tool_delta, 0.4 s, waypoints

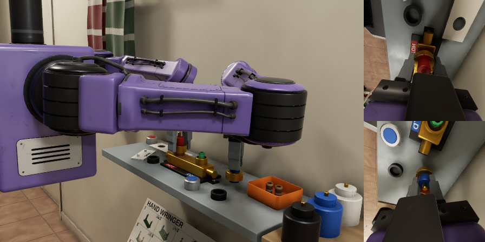R 143 281 837, 0 100 0, 35 0 94, 24. L 1 283 985, 0 100 0, 78 0 62, 43. Base. Camera 347, 1 21 98, 100 -3 0

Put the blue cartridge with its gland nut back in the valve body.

R501500500500500500490 L501500500500500454512 B500500501
